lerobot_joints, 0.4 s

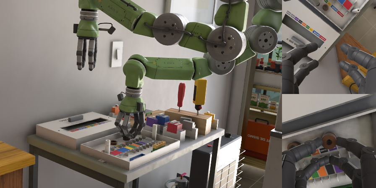R joints -46 15 32 41 144 106 -62, 434 161 871, 3 -1 -100, -26 -97 0, 19, tips 19 -17 146, 18 18 145, -18 5 142, -18 -6 142. L joints 14 0 87 30 110 160 42, 526 310 1127, 0 0 -100, -60 80 0, 39, tips 18 27 146, 18 -28 147, -18 -28 147, -18 28 147. Torso joints 828. Base. Camera -369 1241 1313, 57 -80 -21, -80 -59 8
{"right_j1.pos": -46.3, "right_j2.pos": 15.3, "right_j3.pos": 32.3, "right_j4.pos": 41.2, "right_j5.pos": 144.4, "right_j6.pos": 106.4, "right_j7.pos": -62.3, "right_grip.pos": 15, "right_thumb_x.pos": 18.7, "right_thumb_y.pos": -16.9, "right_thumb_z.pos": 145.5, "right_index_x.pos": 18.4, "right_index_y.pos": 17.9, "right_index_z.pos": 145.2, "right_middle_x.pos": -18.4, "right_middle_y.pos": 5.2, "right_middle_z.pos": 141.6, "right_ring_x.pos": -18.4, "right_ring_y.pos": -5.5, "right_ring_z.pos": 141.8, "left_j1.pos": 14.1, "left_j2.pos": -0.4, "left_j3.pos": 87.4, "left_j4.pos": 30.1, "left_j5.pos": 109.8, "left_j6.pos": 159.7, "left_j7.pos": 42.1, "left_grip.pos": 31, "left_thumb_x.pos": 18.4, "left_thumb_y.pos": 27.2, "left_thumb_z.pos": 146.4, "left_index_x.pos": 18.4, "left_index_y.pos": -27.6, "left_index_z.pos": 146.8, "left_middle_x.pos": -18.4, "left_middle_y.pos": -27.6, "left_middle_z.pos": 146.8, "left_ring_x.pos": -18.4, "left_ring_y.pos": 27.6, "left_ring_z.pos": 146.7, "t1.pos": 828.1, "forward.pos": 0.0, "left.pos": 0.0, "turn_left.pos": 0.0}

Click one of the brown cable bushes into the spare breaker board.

{"right_j1.pos": -46.3, "right_j2.pos": 16.2, "right_j3.pos": 30.0, "right_j4.pos": 40.5, "right_j5.pos": 145.8, "right_j6.pos": 103.6, "right_j7.pos": -61.0, "right_grip.pos": 3, "right_thumb_x.pos": 18.7, "right_thumb_y.pos": 7.6, "right_thumb_z.pos": 133.2, "right_index_x.pos": 18.4, "right_index_y.pos": -18.6, "right_index_z.pos": 126.2, "right_middle_x.pos": -18.4, "right_middle_y.pos": -16.9, "right_middle_z.pos": 128.2, "right_ring_x.pos": -18.4, "right_ring_y.pos": 17.0, "right_ring_z.pos": 128.4, "left_j1.pos": 14.2, "left_j2.pos": 0.2, "left_j3.pos": 86.7, "left_j4.pos": 30.0, "left_j5.pos": 110.0, "left_j6.pos": 159.6, "left_j7.pos": 42.2, "left_grip.pos": 30, "left_thumb_x.pos": 18.4, "left_thumb_y.pos": 26.3, "left_thumb_z.pos": 145.8, "left_index_x.pos": 18.4, "left_index_y.pos": -27.3, "left_index_z.pos": 146.1, "left_middle_x.pos": -18.4, "left_middle_y.pos": -27.3, "left_middle_z.pos": 146.1, "left_ring_x.pos": -18.4, "left_ring_y.pos": 27.4, "left_ring_z.pos": 146.1, "t1.pos": 827.7, "forward.pos": -0.2, "left.pos": -0.1, "turn_left.pos": 0.0}
